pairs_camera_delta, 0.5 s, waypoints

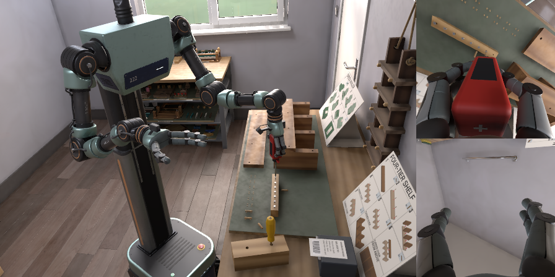R -64 31 896, 77 25 -59, 64 -35 68, 126, tips 0 -72 145, 12 71 147, -12 71 147. L 288 51 1386, 13 86 50, -25 -46 85, 35, tips 0 25 144, 12 -28 146, -12 -27 146. Base. Camera 1784, -10 -86 -51

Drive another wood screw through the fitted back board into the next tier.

R: position x=-1 y=+0 z=+0 rotation rx=-0.1 ry=+0.0 rz=+0.0 thumb thumb_x=+0 thumb_y=+0 thumb_z=+0 index index_x=+0 index_y=+0 index_z=+0 middle middle_x=+0 middle_y=+0 middle_z=+0 | L: position x=-8 y=-52 z=-32 rotation rx=+0.3 ry=+0.2 rz=-0.4 grip=-15 thumb thumb_x=+0 thumb_y=-33 thumb_z=-15 index index_x=+0 index_y=+29 index_z=-10 middle middle_x=+0 middle_y=+29 middle_z=-11 | base forward=+0 left=+0 turn_left=+0.0
